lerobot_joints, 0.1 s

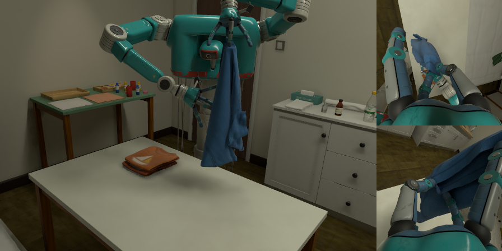R joints 73 50 -103 106 61 12 100, 425 -28 327, 18 91 -37, 98 -19 1, 24, tips 0 -19 123, 96 0 109, 0 18 124, -97 0 108. L joints 103 29 -64 91 -99 98 83, 475 10 579, 42 1 -91, 91 1 42, 0, tips 0 -4 121, 76 0 122, 0 -11 127, -76 0 122. Torso joints 663. Base. Camera 1598 -180 655, -94 4 -33, 3 100 3
{"right_j1.pos": 72.6, "right_j2.pos": 50.1, "right_j3.pos": -102.8, "right_j4.pos": 106.1, "right_j5.pos": 61.2, "right_j6.pos": 11.8, "right_j7.pos": 100.2, "right_grip.pos": 19, "right_thumb_x.pos": 0.0, "right_thumb_y.pos": -19.1, "right_thumb_z.pos": 123.1, "right_index_x.pos": 96.3, "right_index_y.pos": 0.0, "right_index_z.pos": 108.6, "right_middle_x.pos": 0.0, "right_middle_y.pos": 18.4, "right_middle_z.pos": 123.6, "right_ring_x.pos": -96.7, "right_ring_y.pos": 0.0, "right_ring_z.pos": 108.2, "left_j1.pos": 102.8, "left_j2.pos": 29.0, "left_j3.pos": -64.0, "left_j4.pos": 91.5, "left_j5.pos": -99.1, "left_j6.pos": 98.5, "left_j7.pos": 83.1, "left_grip.pos": 0, "left_thumb_x.pos": 0.0, "left_thumb_y.pos": -4.1, "left_thumb_z.pos": 121.1, "left_index_x.pos": 75.6, "left_index_y.pos": 0.0, "left_index_z.pos": 122.0, "left_middle_x.pos": 0.0, "left_middle_y.pos": -11.4, "left_middle_z.pos": 127.0, "left_ring_x.pos": -75.5, "left_ring_y.pos": 0.0, "left_ring_z.pos": 121.6, "t1.pos": 662.8, "forward.pos": 0.0, "left.pos": 0.0, "turn_left.pos": 0.0}

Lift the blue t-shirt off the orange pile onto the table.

{"right_j1.pos": 72.6, "right_j2.pos": 50.1, "right_j3.pos": -102.8, "right_j4.pos": 106.1, "right_j5.pos": 61.2, "right_j6.pos": 11.8, "right_j7.pos": 100.1, "right_grip.pos": 11, "right_thumb_x.pos": 0.0, "right_thumb_y.pos": -14.0, "right_thumb_z.pos": 123.1, "right_index_x.pos": 96.6, "right_index_y.pos": 0.0, "right_index_z.pos": 108.5, "right_middle_x.pos": 0.0, "right_middle_y.pos": 12.4, "right_middle_z.pos": 123.6, "right_ring_x.pos": -96.2, "right_ring_y.pos": 0.0, "right_ring_z.pos": 108.6, "left_j1.pos": 102.8, "left_j2.pos": 29.0, "left_j3.pos": -63.9, "left_j4.pos": 91.5, "left_j5.pos": -99.1, "left_j6.pos": 98.5, "left_j7.pos": 83.1, "left_grip.pos": 0, "left_thumb_x.pos": 0.0, "left_thumb_y.pos": -23.1, "left_thumb_z.pos": 105.8, "left_index_x.pos": 76.1, "left_index_y.pos": 0.0, "left_index_z.pos": 121.2, "left_middle_x.pos": 0.0, "left_middle_y.pos": 28.6, "left_middle_z.pos": 94.2, "left_ring_x.pos": -75.6, "left_ring_y.pos": 0.0, "left_ring_z.pos": 121.6, "t1.pos": 662.8, "forward.pos": 0.0, "left.pos": 0.0, "turn_left.pos": 0.0}
